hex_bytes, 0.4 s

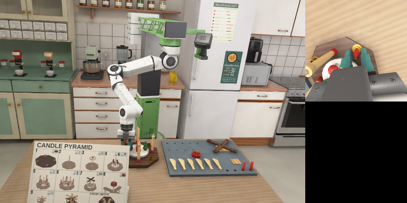R -107 751 1139, 0 96 -27, -100 0 0, 25. Base. Camera 834, 2 36 93, 100 -6 0

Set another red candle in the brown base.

8707FC681800800800BD2800800800
